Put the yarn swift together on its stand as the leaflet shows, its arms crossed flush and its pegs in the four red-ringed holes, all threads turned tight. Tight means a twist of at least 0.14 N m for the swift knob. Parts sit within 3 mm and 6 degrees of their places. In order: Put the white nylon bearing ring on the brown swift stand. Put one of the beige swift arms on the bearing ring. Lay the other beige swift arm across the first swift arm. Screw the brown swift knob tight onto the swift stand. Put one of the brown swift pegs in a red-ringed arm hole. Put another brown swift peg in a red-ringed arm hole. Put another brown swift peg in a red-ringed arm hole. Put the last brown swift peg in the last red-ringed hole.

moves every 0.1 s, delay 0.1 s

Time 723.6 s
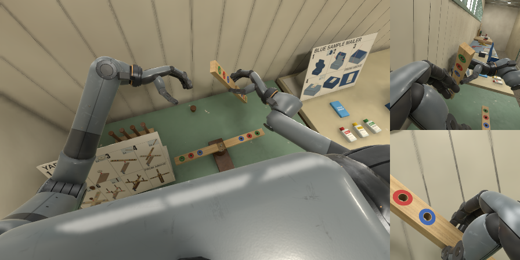C564 R538619358413542525505457590030t517523623i526570625m506570625r485570621e613588247 L488604335567566465441517421055t517489623i527417625m506417625r484417621e415607253 E486564

R487480477504502519500
R486481477504502519500
R486482476504502519500
R485484476504502518500
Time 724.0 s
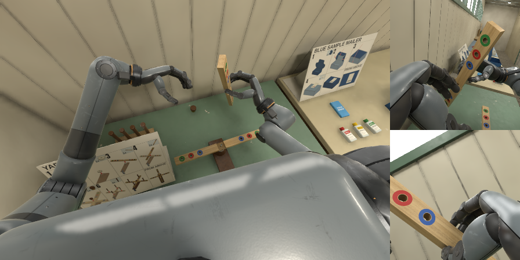C564 R532610348406515530521456587030t517523623i526570625m506570625r485569621e606595234 L488604335567566465441517421055t517489623i527417625m506417625r484417621e415607253 E486564

R485485476504502518500
R485487476504502519500
R485488476503502519500e474512479
R484489477503502519500e474511481
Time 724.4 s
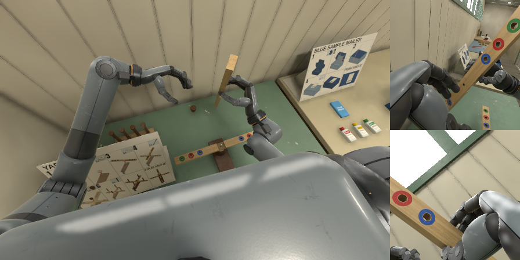C564 R526604338407488534536459584030t517523623i526570625m506570625r485569621e596601224 L488604335567566465441517421055t517489623i527417625m506417625r484417621e415607253 E486564

R483490477503502519500
R484492477503502519500
R484493477503501519500
R483495477503501519500
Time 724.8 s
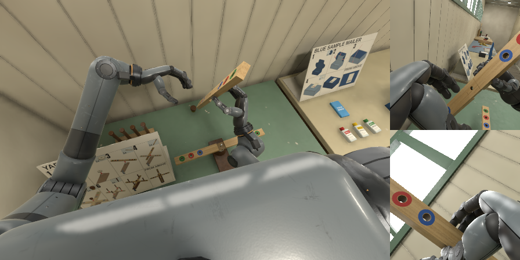C564 R519599328415461535549468581030t517523623i526570625m506570625r485569621e586604218 L488604335567566465441517421055t517489623i527417625m506417625r484417621e415607253 E486564

R483497477503501519500
R483499478503501518500t501528491
R483500479503501517500
R487500485503500513500
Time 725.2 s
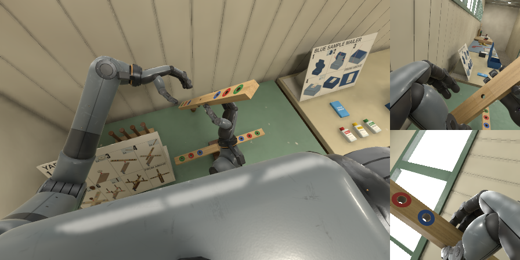C564 R512598318430438536558480579030t516523623i526570625m506570624r485570621e577607216 L488604335567566465441517421055t517489623i527417625m506417625r484417621e415607253 E486564

R494500493
hold
R501500500500500500500
hold
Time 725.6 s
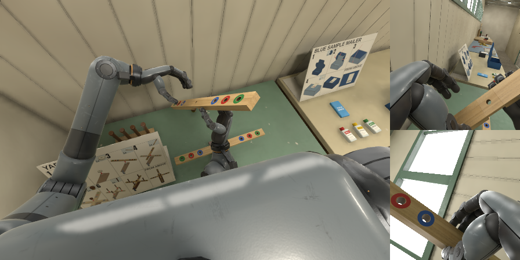C564 R511598316433434534559482579030t516523623i526570625m506570624r485570621e575607216 L488604335567566465441517421055t517489623i527417625m506417625r484417621e415607253 E486564

hold
L506506496500500499500t500499500r500504500
L513513492499500498500t500491500i500504500m500502500
L516514491t500497500i500502500r500502500
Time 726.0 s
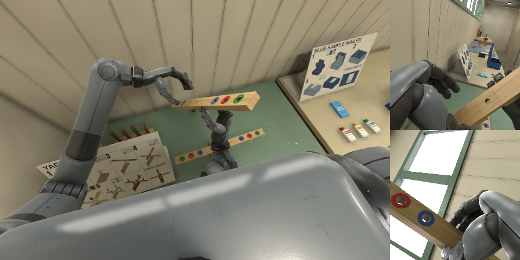C564 R511598316433434535559482579030t516523623i526570625m506570624r485570621e576607216 L490607333567565464442517421052t517487624i527418625m506417625r484420621e417609251 E486564

L514512493500499499500t500494500i500503500m500502500r500501500
L512511493t500502500m500503500
Rt503528491 L510510494i500501500m500502500
L507506496
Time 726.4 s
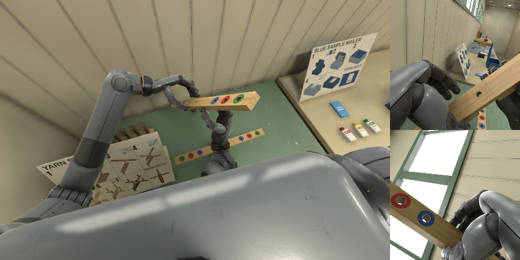C564 R511598316433434535559482579030t516523623i526570625m506570624r485570621e575607216 L496612331568564465442518420047t517485624i526421625m506420625r484420621e419611248 E486564

hold
L500500500
hold
Lt500497500i500503500m500503500r500503500
Lt500492500i499508500m500509500r501508500
